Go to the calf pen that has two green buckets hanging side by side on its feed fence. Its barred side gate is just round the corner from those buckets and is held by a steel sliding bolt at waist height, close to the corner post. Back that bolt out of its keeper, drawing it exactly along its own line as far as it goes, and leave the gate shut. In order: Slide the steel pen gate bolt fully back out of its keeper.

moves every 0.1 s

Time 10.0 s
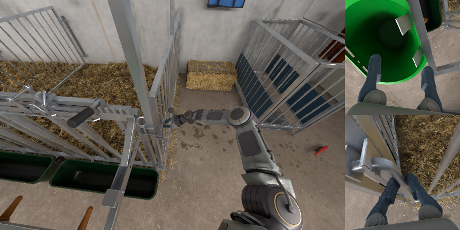C551 R486655355416553508510501599011e568588317 L402596215500600502572499570072e448535176 E453551

R502500522
R503500527
R503500528
R502500526
R502500524
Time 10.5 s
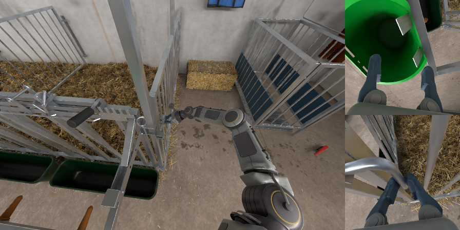C551 R487655364415553507510501600011e564592317 L402596215500600502572499570072e448535176 E453551

R501500520
R501500517
R501500514
R500500511
hold
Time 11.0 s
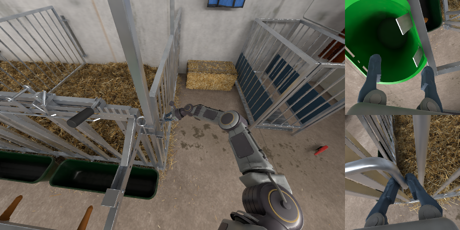C551 R487655368415553507509501600011e562595318 L402596215500600502572499570072e448535176 E453551

R500500508
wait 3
R499500504
R499500501501501500521
R499500500
hold
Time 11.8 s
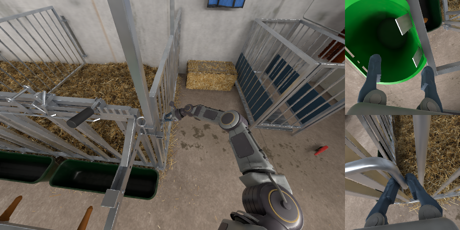C551 R487655368416553508510501600011e562595317 L402596215500600502572499570072e448535176 E453551

R499500501501501500500
hold
hold
R500500500
hold
R501499500
